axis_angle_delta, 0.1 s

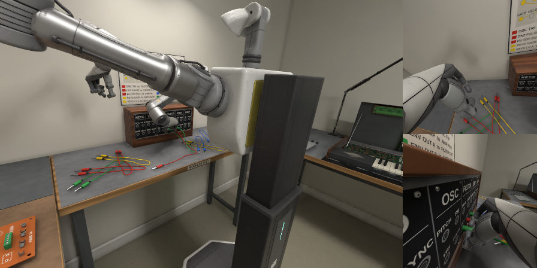R 648 -23 82, 53 -20 -83, -1 -97 23, 3, tips 18 38 122, 19 64 123, 7 49 68, -11 46 60. L 503 376 333, 12 -23 -96, -88 -47 0, 5, tips 17 -35 122, 19 -66 123, 7 -47 80, -11 -43 71. Base. Camera -349 582 451, 71 -63 -32, -65 -76 6

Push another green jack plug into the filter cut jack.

right position: -0.9 0.2 1.3; rotation: 0.50 0.57 -0.65 0.1; gripper: 0.4; thumb: 0.0 -0.1 0.0; index: 0.0 0.1 0.0; middle: 0.0 0.0 0.0; ring: 0.0 -0.1 0.1
left position: -0.1 0.0 0.1; rotation: 0.68 -0.73 0.04 0.1; gripper: 0.5; thumb: 0.0 -0.1 0.0; index: 0.0 0.1 0.0; middle: 0.0 0.0 0.0; ring: 0.0 0.0 0.0
base: 0.0 0.0 0.0
